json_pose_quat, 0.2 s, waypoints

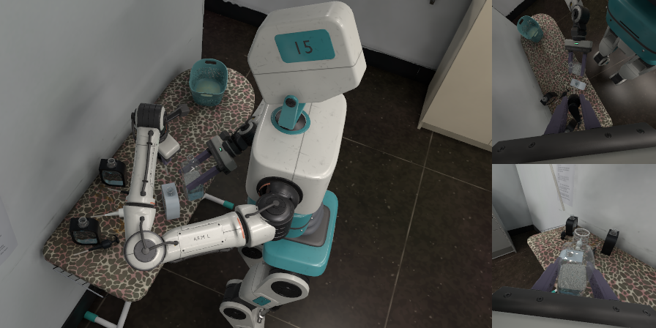R 359 -51 828, 65 56 -51, 61 -79 -8, 61. L 390 80 1094, 4 -34 -94, -86 46 -21, 29. Base. Camera 48 920 2207, 8 -62 -78, -96 -25 10
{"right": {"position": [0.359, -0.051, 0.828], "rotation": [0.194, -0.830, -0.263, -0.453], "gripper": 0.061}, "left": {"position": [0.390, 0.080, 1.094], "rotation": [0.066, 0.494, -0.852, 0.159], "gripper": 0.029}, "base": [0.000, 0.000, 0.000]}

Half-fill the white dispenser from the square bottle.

{"right": {"position": [0.345, -0.030, 0.832], "rotation": [0.253, -0.831, -0.209, -0.450], "gripper": 0.053}, "left": {"rotation": [0.066, 0.495, -0.852, 0.159], "gripper": 0.000}}
